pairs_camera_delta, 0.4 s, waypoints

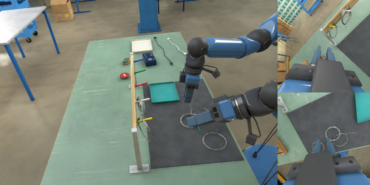R 204 21 921, -4 83 56, 10 -55 83, 22. L 164 88 655, -80 35 49, 56 14 82, 22. Camera 1614, -9 -80 -59

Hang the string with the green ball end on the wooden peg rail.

R: position x=+17 y=+9 z=+5 rotation rx=+3.1 ry=+13.3 rz=+0.1 | L: position x=+0 y=+0 z=+0
